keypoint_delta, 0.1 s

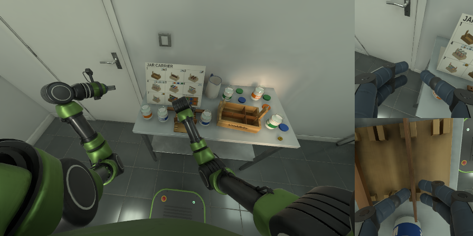R 26 723 493, 0 100 1, -10 1 -100, 13, tips 0 -14 144, 12 15 146, -12 16 146. L -361 458 496, -12 64 76, 99 0 16, 18, tips 0 18 145, 12 -17 147, -12 -17 147. Base. Head 6 55. Camera 788, 0 82 57, 100 0 0

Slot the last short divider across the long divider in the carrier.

R500503500501500506500500495t500496501i500501500m500501500 L500500500t500500500m500500500 B500500500
